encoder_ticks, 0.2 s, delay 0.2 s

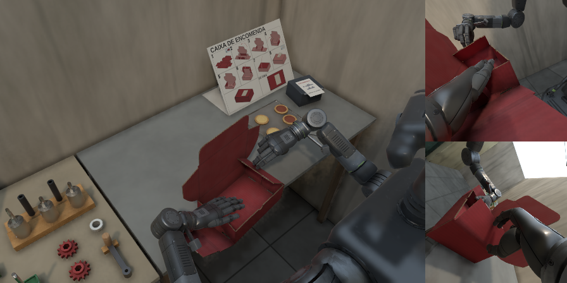R joints 21 21 -6 98 87 -82 -82, 450 -114 959, 34 51 -79, -16 86 48, 50, tips 15 14 124, 23 78 125, 6 80 125, -10 40 66, -21 39 60. L joints 23 25 -22 85 88 -87 -65, 390 108 848, -19 -35 -92, -5 94 -35, 28, tips 49 -106 74, 27 -143 96, 4 -153 102, -17 -145 97, -40 -123 85. Torso joints 351. Base. Camera -52 499 1838, 55 -44 -71, -62 -78 0
2288,2287,1985,3168,3042,1110,1118,50,15,14,124,23,78,125,6,80,125,-10,40,66,-21,39,60,2313,2331,1803,3011,3050,1060,1305,28,49,-106,74,27,-143,96,4,-153,102,-17,-145,97,-40,-123,85,351,0,0,2048

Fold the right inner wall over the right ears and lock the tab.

2313,2288,1902,3164,2953,1106,1097,63,15,10,124,24,91,126,6,84,125,-10,40,65,-21,39,60,2312,2328,1799,2998,3050,1057,1305,29,49,-105,75,27,-144,96,4,-154,102,-17,-145,98,-40,-123,85,351,0,0,2048
